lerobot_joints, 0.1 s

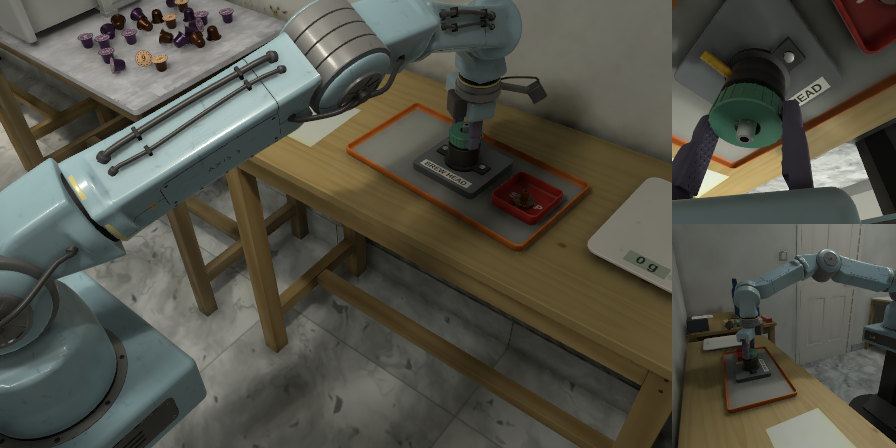R joints 21 71 29 47 -52 80 -165, 747 -130 83, 0 1 -100, -58 -81 -1, 53. Torso joints 481. Base. Camera -9 -534 698, 53 50 -68, 65 -76 -6
{"j1.pos": 20.8, "j2.pos": 71.2, "j3.pos": 28.8, "j4.pos": 47.1, "j5.pos": -51.5, "j6.pos": 79.6, "j7.pos": -165.4, "grip.pos": 73, "t1.pos": 480.9, "forward.pos": 0.0, "left.pos": 0.0, "turn_left.pos": 0.0}

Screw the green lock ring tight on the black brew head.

{"j1.pos": 20.5, "j2.pos": 70.2, "j3.pos": 27.4, "j4.pos": 49.3, "j5.pos": -49.5, "j6.pos": 77.6, "j7.pos": -153.9, "grip.pos": 60, "t1.pos": 480.9, "forward.pos": 0.1, "left.pos": 0.2, "turn_left.pos": 0.0}
